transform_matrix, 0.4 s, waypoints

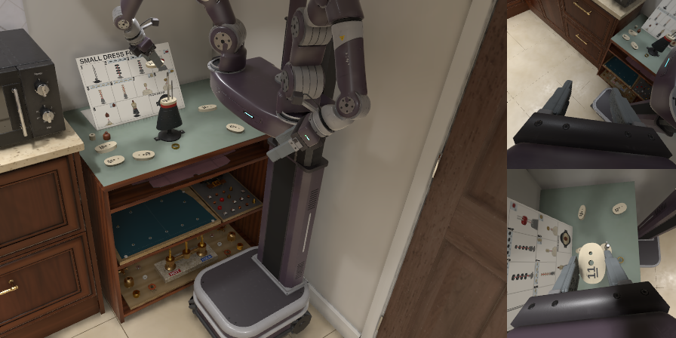R 177 -505 1128, -54 -9 -84, -16 99 0, 47. L 252 331 1234, 42 -58 -70, -82 -58 -1, 69. Base. Camera 941 1085 1884, -52 -63 -58, -80 59 7
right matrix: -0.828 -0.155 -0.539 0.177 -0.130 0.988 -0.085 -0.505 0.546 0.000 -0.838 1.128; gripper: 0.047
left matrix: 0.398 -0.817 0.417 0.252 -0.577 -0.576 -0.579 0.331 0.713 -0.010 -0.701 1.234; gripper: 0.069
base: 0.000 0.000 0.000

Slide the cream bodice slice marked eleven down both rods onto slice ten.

right matrix: -0.839 -0.118 -0.531 0.141 -0.098 0.993 -0.065 -0.471 0.535 -0.003 -0.845 1.122; gripper: 0.038
left matrix: 0.398 -0.817 0.417 0.252 -0.577 -0.576 -0.579 0.331 0.713 -0.011 -0.701 1.234
